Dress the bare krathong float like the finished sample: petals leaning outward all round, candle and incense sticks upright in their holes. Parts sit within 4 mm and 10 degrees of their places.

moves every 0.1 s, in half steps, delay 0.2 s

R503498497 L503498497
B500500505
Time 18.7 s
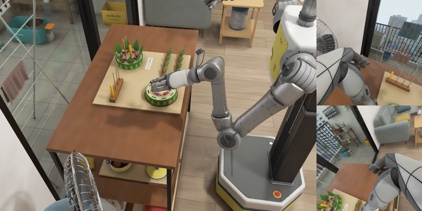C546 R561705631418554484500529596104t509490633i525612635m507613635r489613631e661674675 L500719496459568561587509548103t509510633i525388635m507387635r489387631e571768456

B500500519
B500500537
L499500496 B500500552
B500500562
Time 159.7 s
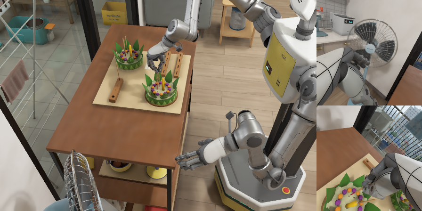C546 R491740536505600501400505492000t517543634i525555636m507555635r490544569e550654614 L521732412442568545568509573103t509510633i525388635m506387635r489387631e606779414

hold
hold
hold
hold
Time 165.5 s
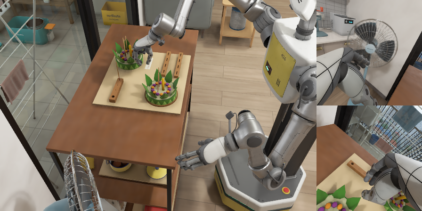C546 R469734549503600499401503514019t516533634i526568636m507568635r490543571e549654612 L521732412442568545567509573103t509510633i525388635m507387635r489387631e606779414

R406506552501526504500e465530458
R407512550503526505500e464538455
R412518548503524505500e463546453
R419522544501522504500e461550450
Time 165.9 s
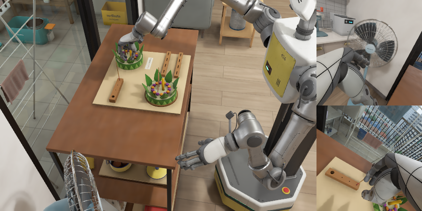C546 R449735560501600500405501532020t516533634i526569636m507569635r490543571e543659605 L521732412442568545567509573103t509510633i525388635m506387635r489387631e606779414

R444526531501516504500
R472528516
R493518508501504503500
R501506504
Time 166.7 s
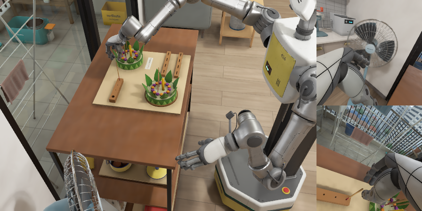C546 R436741567500600500410500543020t516533634i526569636m507569635r490543571e537668598 L521732412442568545567509573103t509510633i525388635m506387635r489387631e606779414

R507550498
R507542498
R505524497
hold
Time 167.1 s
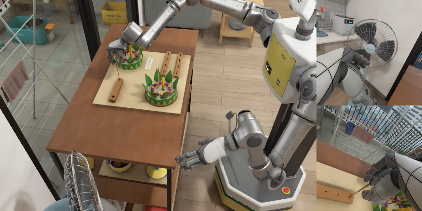C546 R437751566500600500410500543020t516533634i526569636m507569635r490543571e536672598 L521732412442568545568509573103t509510633i525388635m507387635r489387631e606779414

hold
Rt500502500i500498500m500498500
Rt501506500i500495500m500495500
Ri500495500
Rt501505500i500494500m500495500
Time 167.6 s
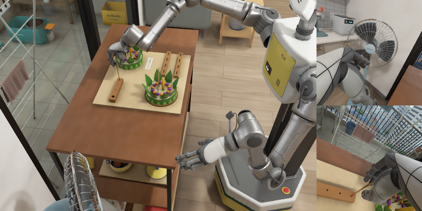C546 R437752566499600500410500543018t516534634i526568636m507567635r490543571e535673598 L521732412442568545567509573103t509510633i525388635m507387635r489387631e606779414

Rt501504500i500494500m500495500
Rt501504500i500494500m500495500
Rt501504500i500494500m500495500
Rt501504500m500495500
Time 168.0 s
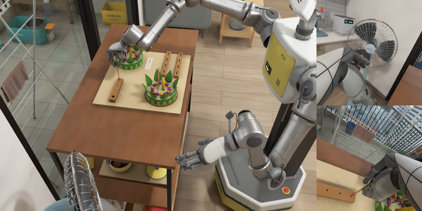C546 R437752566500600500410500543004t517540634i526560636m507561635r490543571e535673598 L521732412442568545568509573103t509510633i525388635m506387635r489387631e606779414

Rt500501500m500499500
Rt500501499i499498499m499499499
Rt500502499r500500499
Rm500499500
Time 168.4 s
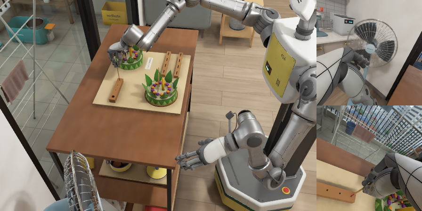C546 R437752566500600500410500543000t517543635i526556636m507557635r490543571e535673598 L521732412442568545568509573103t509510633i525388635m507387635r489387631e606779414

Ri500499500
R504498501
R507498498r500501499
R512492495501500498500
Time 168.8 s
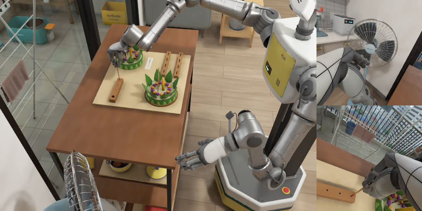C546 R437752566500600500410500543000t518545634i525555635m507556635r490543570e535673599 L521732412442568545568509573103t509510633i525388635m506387635r489387631e606779414

R509472497e503484490
R505452497e505478491
R503444499i500499500e506478494
R504454501e504484493
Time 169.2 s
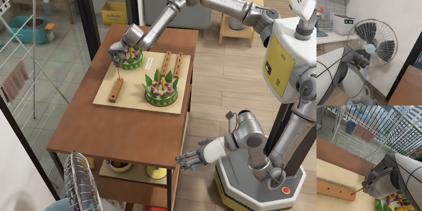C546 R438748565500600500410500543000t518545634i525554635m507556635r490544569e536669598 L521732412442568545568509573103t509510633i525388635m506387635r489387631e606779414

R502470501i500500499
hold
Ri500501500
hold
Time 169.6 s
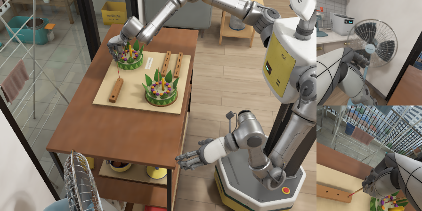C546 R438741565500600500410500543000t518545634i525553635m507556635r490544569e537666598 L521732412442568545567509573103t509510633i525388635m506387635r489387631e606779414

R504498501
hold
hold
hold
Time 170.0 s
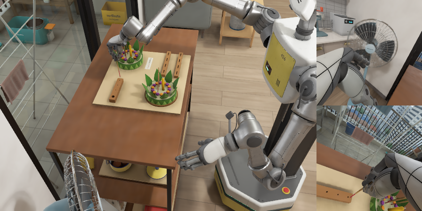C546 R438741565500600500410500543000t518545634i526555636m507556635r490544569e538666598 L521732412442568545568509573103t509510633i525388635m507387635r489387631e606779414

Rt500501500
hold
hold
hold
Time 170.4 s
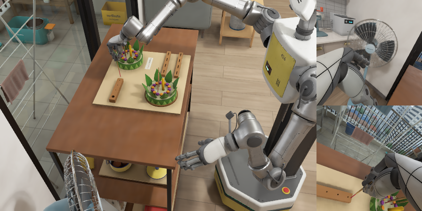C546 R438741565500600500410500543000t517544634i526555636m507556635r490544569e538666598 L521732412442568545568509573103t509510633i525388635m507387635r489387631e606779414

R504496499
R514482496499498502500
R526464489499496502500
R550452480501492503500
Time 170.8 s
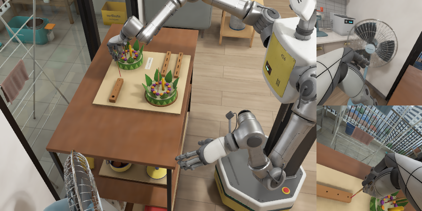C546 R439740564500600500409500542000t517544634i526555636m507556635r490544569e538665599 L521732412442568545568509573103t509510633i525388635m506387635r489387631e606779414

R574452471501490503500
R587454463501488503500e533452527
R592458460502488501500e533454523
R595464459502486501500e531458520
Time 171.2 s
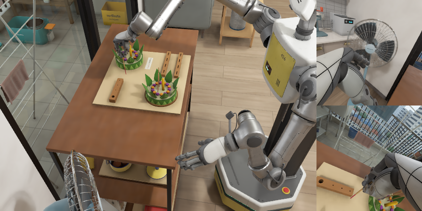C546 R452730559497600501407497536000t517544634i526555636m507556635r490544569e545656605 L521732412442568545568509573103t509510633i525388635m506387635r489387631e606780414

R595468459502486501500
R597476459501486503500
R599486460501486503500
R594510461502486501500e512488508
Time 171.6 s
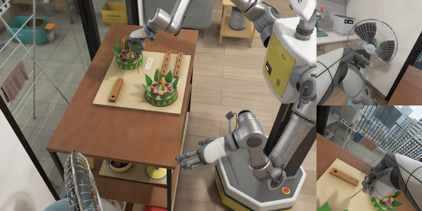C546 R471724550495600502404494527000t517544634i526555636m507556635r490544569e552648611 L521732412442568545568509573103t509510633i525388635m507387635r489387631e606779414

R585536464502488501500e501498498
R561560473500492500500e485516493
R536572484e475530492
R516564495501498498500
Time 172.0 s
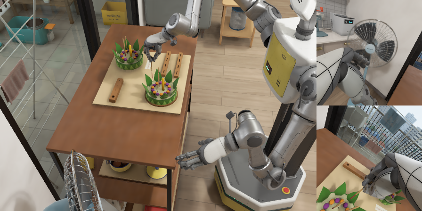C546 R488730542492600503402492519000t517544634i526555636m507556635r490544569e553647612 L521732412442568545568509573103t509510633i525388635m506387635r489387631e606779414

R506546500
R504522501
hold
R504498501
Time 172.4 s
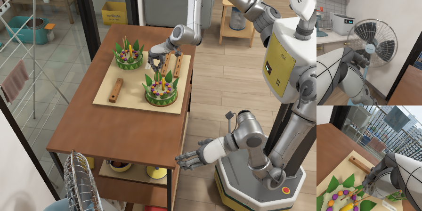C546 R490740541493600503402493518000t517544634i526555636m507556635r490544569e549652611 L521732412442568545568509573103t509510633i525388635m506387635r489387631e606779414

hold
hold
hold
R501500503494500498500
R501500503490500497500
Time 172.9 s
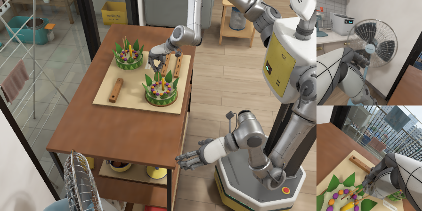C546 R490740541493600503402493518000t517544634i526555636m507556635r490544569e549652611 L521732412442568545568509573103t509510633i525388635m506387635r489387631e606779414

R501500503490500497500
R501500503492500498500
hold
hold
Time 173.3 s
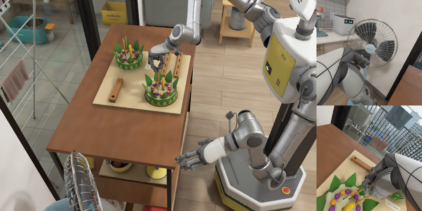C546 R490741541495600498402495518000t517544634i526555636m507556635r490544569e550654614 L521732412442568545568509573103t509510633i525388635m507387635r489387631e606779414

hold
R504504501
R504508501
R502510501
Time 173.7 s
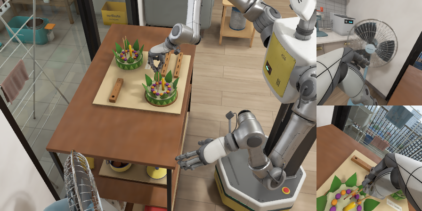C546 R490741541495600496402496518000t517544634i526555636m507556635r490544569e550654614 L521732412442568545568509573103t509510633i525388635m507387635r489387631e606779414

R502508501
hold
hold
hold
